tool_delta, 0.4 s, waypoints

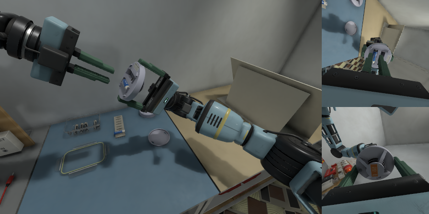R -72 151 301, -72 -61 -32, 56 -79 26, 99. L -131 126 295, 74 58 33, 54 -81 23, 18. Base. Camera 471, 0 61 79, 100 0 0

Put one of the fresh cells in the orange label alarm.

R500500501500500499490 L502496489501502497500 B500500500
